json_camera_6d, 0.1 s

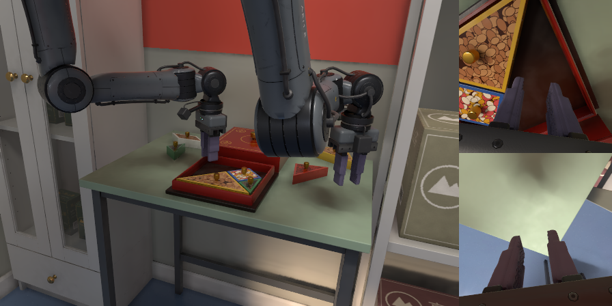R 273 59 840, -4 94 34, 97 -5 23, 32. L -57 4 1037, -4 94 35, -50 -32 81, 31. Base. Camera 1269, 4 -94 -35
{"right": {"position": [0.273, 0.059, 0.840], "rotation": [-0.234, -0.342, 0.910, 0.971, -0.048, 0.232], "gripper": 0.032}, "left": {"position": [-0.057, 0.004, 1.037], "rotation": [-0.865, 0.145, -0.481, -0.501, -0.317, 0.805], "gripper": 0.031}, "base": [0.000, 0.000, 0.000]}

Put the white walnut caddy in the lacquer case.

{"right": {"position": [0.273, 0.059, 0.840], "rotation": [-0.234, -0.342, 0.910, 0.971, -0.048, 0.232], "gripper": 0.032}, "left": {"position": [-0.075, -0.017, 1.091], "rotation": [-0.869, 0.142, -0.474, -0.493, -0.318, 0.810], "gripper": 0.040}, "base": [0.000, 0.000, 0.000]}
